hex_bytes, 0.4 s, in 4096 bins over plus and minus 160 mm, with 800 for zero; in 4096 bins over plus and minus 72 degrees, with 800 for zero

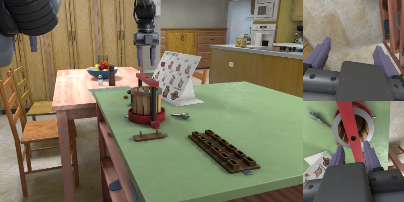R -22 139 1089, 0 100 0, -97 0 -25, 42. L -545 83 1132, 0 100 0, 98 0 -20, 94. Base. Camera 380, 0 27 96, 100 0 0

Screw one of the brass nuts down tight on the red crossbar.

8017FC7BF8038038CF8E2800800800800800800000800800800
